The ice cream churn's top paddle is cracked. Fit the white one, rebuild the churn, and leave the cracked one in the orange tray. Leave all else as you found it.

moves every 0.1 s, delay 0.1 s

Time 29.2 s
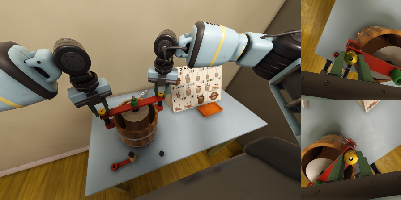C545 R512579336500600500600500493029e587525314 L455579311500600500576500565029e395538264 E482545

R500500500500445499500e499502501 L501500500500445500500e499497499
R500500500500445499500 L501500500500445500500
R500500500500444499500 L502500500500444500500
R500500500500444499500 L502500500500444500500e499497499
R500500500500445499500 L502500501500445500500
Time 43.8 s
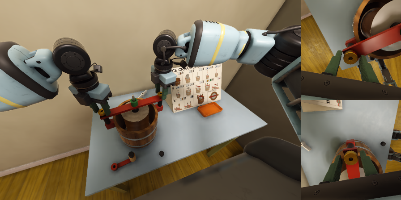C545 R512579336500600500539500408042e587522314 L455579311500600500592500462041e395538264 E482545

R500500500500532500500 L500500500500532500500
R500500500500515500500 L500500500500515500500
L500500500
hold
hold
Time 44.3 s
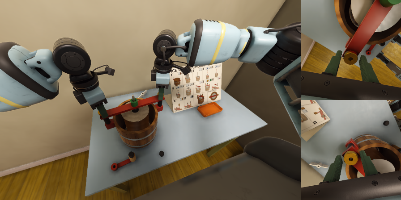C545 R512579336500600500492500400042e587521313 L455579311500600500564500423041e395539264 E482545

hold
hold
L500501500
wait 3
R500500500500500500492 L500500500500500500492
hold
R500500500500500500492 L500500500500500500492
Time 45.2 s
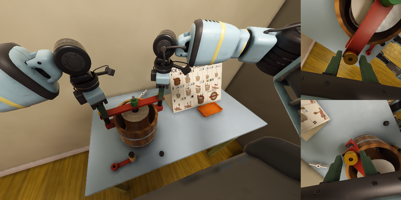C545 R512579336500600500492500400041e587521313 L455579311500600500564500423041e395539264 E482545

hold
R500500500500500500492 L500500500500500500492
hold
R500500500500500500492 L500500500500500500492
hold
R500500500500491500500e501498499 L500500500500491500500
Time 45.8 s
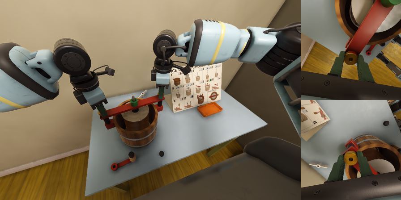C545 R512579336500600500492500400029e587521313 L455579311500600500564500423029e395539264 E482545

R500500500500475500500 L500500500500475500500e499496499
R500500500500461500500 L500500500500461500500
R500500500499451500500 L500500500500451500500
R500500500499446500500 L500500500500446500500
R500500500499445500500 L501500500500445500500e499496499
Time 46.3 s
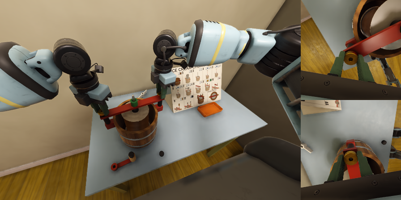C545 R512579336500600500553500415029e587523314 L455579311500600500597500477029e395538264 E482545

R500500500499445500500e499503501 L501500499500445500500
R500500500499445500500 L501500499500445500500
R500500500499445499500 L501500500500445500500
R500500500500444499500 L501500500500445500500
R500500500500445499500 L501500500500445500500e498496498
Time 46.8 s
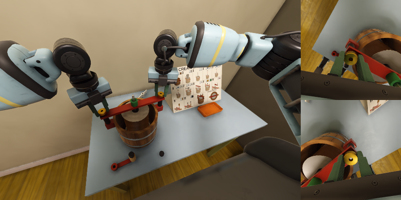C545 R512579336499600500600501504029e587526314 L455579311500600500568500573029e395537264 E482545

R500500500500445499500 L501500500500445500500
R500500500500445499500e497501501 L502500500500445500500
R500500500500445499500 L502500500500445500500
R500500500500445499500 L502500500500445500500
R500500500500445499500 L502500500500445500500e499496499
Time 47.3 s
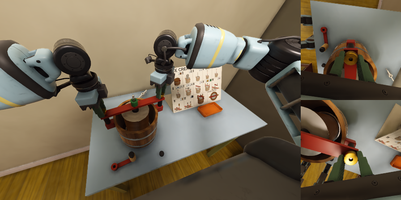C545 R512579337499600500547500588029e587528315 L455579311500600500471500596029e395536264 E482545

R500500500500444499500e499503501 L501500501500445500500
R500500500500444500500 L501500501500445500500
R500500500500445500500 L501499501500445500500
R500500500500445500500 L501499501500444500500
R500500500500445500500e498501500 L501499501500445500500e499496499
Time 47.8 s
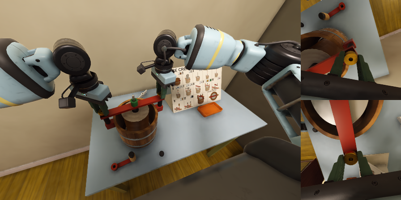C545 R512579337500600500447500585029e587531315 L455579311500600500403500524029e395533263 E482545

R500500500500445500500 L501500501500445500500
R500500500500445500500 L501500501500445500500e500494499
R500500500500445499500 L501499501500445500500
R500500500500444499500 L501499501500444500500
R500500500500445500500 L500499501500445500500e500495499
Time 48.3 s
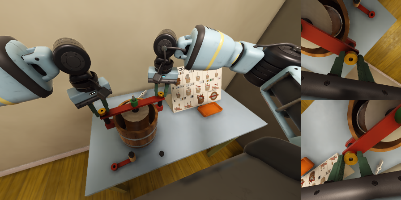C545 R512578336500600500400500497029e587533316 L455579311500600500431500428029e395531263 E482545

R500500500500445499500 L500499501500445500500
R500500500500445499500 L500499501500445500500
R500500500500448499500e500499500 L500499501500448500500e499493500
R500500500500454499500 L500499500500454500500
R500500500500468499500 L500499500500468500500
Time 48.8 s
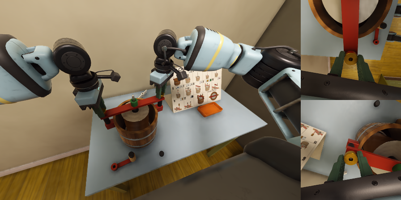C545 R512579336499600500449500414029e587534316 L455579311500600500524500403029e395529263 E482545

R500500500500485499500 L500499500500485500500
hold
hold
R500500500500500500512 L500499500500501500513
hold
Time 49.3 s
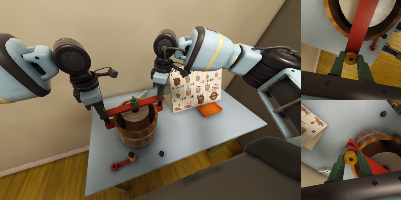C545 R512579336500600500469500405029e587535316 L455579311500600500544500410029e395528262 E482545

hold
R500500500500501499500
R500500501500503499500 L500501500500502500500
R500500500500517500500 L500501500500516500500
R500500500500533500500 L500500500500533500500e500502501
